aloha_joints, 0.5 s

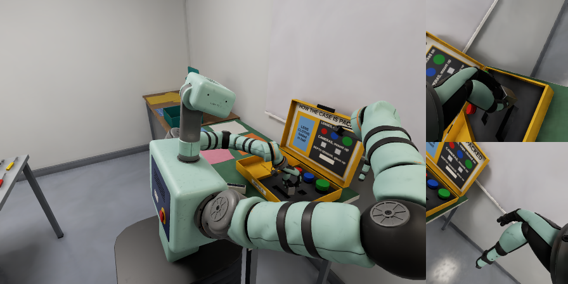R joints 143 92 -109 113 -108 83 -156, 484 -283 1181, 0 0 -100, 100 0 0, 81, tips 13 -10 103, 18 89 104, 3 90 105. L joints 71 36 -57 112 71 -99 88, 497 6 927, 4 1 -100, -91 41 -3, 25, tips 13 -20 104, 18 -58 105, 3 -58 105. Torso joints 222. Base. Camera -116 -555 1556, 36 81 -46, 90 -43 -4
[1.238, 0.635, -0.999, 1.952, 1.238, -1.735, 1.536, 0.31, 0.013, -0.020, 0.104, 0.018, -0.058, 0.105, 0.003, -0.058, 0.105, 2.500, 1.602, -1.906, 1.971, -1.878, 1.449, -2.718, 1.00, 0.013, -0.010, 0.103, 0.018, 0.089, 0.104, 0.003, 0.090, 0.105, 0.222, 0.000, 0.000, 0.000]

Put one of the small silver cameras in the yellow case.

[1.289, 0.550, -0.998, 1.691, 1.161, -1.789, 1.692, 0.12, 0.014, -0.035, 0.100, 0.017, -0.047, 0.102, 0.003, -0.052, 0.103, 2.500, 1.603, -1.906, 1.972, -1.877, 1.449, -2.718, 1.00, 0.013, -0.010, 0.103, 0.018, 0.089, 0.104, 0.003, 0.090, 0.105, 0.222, 0.000, 0.000, 0.000]
